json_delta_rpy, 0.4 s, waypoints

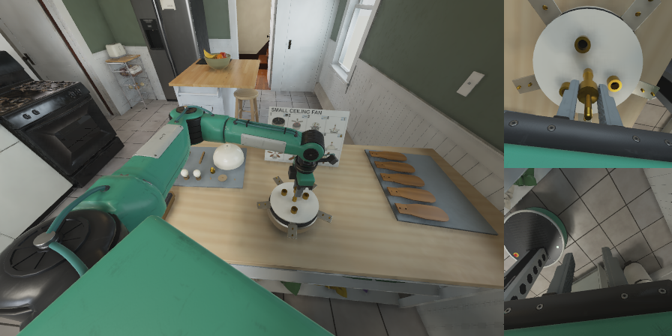R 241 -563 301, 0 0 -100, -2 -100 0, 38. L 540 85 174, 0 0 -100, -88 -48 0, 26. Base. Head 30 45. Camera 124 39 678, 61 35 -71, 50 -87 0

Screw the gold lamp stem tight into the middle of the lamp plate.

{"right": {"position": {"x": 0.0, "y": -0.2, "z": -0.2}, "rotation": {"roll": -0.1, "pitch": 0.0, "yaw": 0.0}}, "left": {"position": {"x": -0.3, "y": -0.8, "z": -0.8}, "rotation": {"roll": 0.1, "pitch": 0.1, "yaw": 0.0}, "grip": 0.37}}
